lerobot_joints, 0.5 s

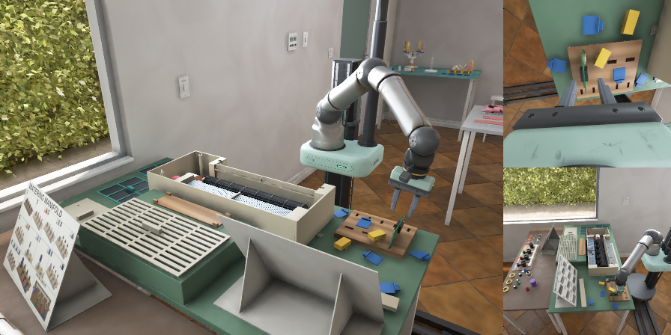R joints -49 51 -5 67 -1 68 47, 489 447 128, -1 -13 -99, -1 -99 13, 40. Torso joints 498. Base. Camera 1524 642 688, -74 -54 -40, -58 82 -2
{"j1.pos": -49.4, "j2.pos": 50.8, "j3.pos": -5.3, "j4.pos": 66.5, "j5.pos": -0.8, "j6.pos": 68.5, "j7.pos": 46.7, "grip.pos": 36, "t1.pos": 498.2, "forward.pos": 0.0, "left.pos": 0.0, "turn_left.pos": 0.0}

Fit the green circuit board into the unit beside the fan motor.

{"j1.pos": -49.6, "j2.pos": 54.2, "j3.pos": -5.4, "j4.pos": 67.3, "j5.pos": -1.1, "j6.pos": 64.4, "j7.pos": 47.3, "grip.pos": 36, "t1.pos": 498.2, "forward.pos": 0.0, "left.pos": 0.2, "turn_left.pos": 0.0}
